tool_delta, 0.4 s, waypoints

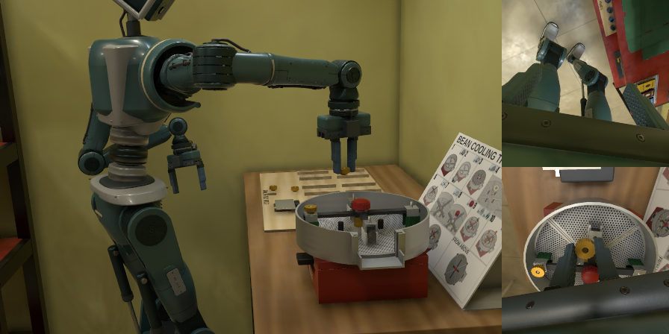R 195 317 1240, 0 100 0, 94 0 33, 25. L -231 512 1819, 13 97 -20, 83 -22 -51, 110. Base. Camera 549, -1 24 97, 100 5 0

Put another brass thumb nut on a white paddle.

R364473503501500450489 L500500500 B500500500
